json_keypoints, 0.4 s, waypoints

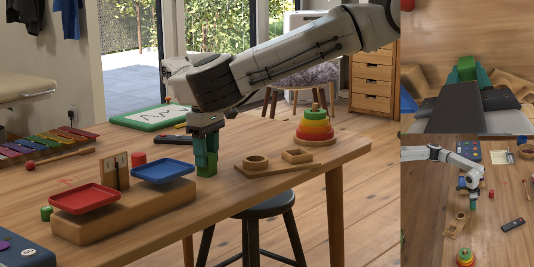R 826 23 42, 0 0 -100, 14 -99 0, 39. Camera -252 1137 549, 67 -69 -27, -72 -69 -4
{"arm": {"points": [825.4, 23.1, 161.6, 821.6, 52.2, 41.5, 829.7, -6.3, 41.6]}}

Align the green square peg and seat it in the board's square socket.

{"arm": {"points": [825.8, 23.2, 172.5, 822.8, 46.8, 52.5, 828.9, -0.1, 52.5]}}
